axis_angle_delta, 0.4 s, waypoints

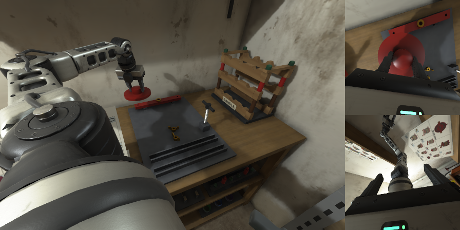R 169 61 274, -25 96 11, -50 -3 -86, 110. L 283 699 191, 21 18 -96, 75 -67 4, 49. Base. Head 57 38. Camera 87 73 522, 43 66 -61, 84 -54 0

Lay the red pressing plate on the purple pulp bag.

right position: -0.1 0.0 -0.1
left position: -13.8 3.5 6.7; rotation: -0.06 0.02 1.00 7.7; gripper: 3.9
